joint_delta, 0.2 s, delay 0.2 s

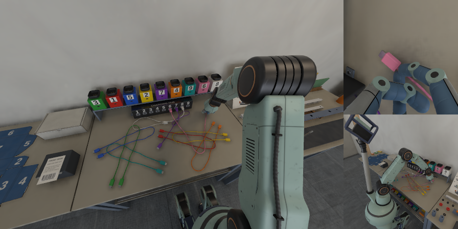R joints 19 30 100 17 17 162, 557 -191 32, 39 -10 -91, -88 24 -40, 11, tips 0 28 102, 6 2 144, -7 1 144. Torso joints 146. Base. Camera 60 191 644, 64 -16 -75, -24 -97 0

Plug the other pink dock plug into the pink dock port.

R526441423508677363498t500500499i488497493m510499495 B500500500
